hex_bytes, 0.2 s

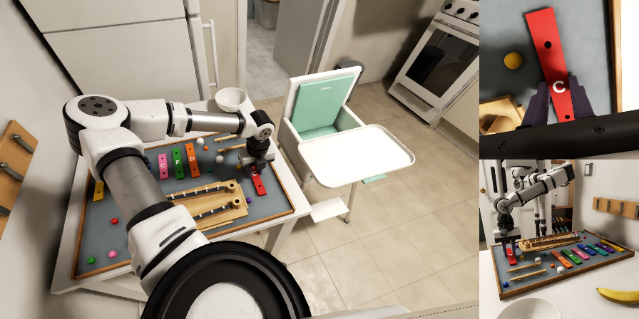R 54 609 420, -1 100 0, 96 1 28, 27. Base. Camera 646, 0 79 62, 100 0 0

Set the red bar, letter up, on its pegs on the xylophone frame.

8017F576A800800800FEE800800800
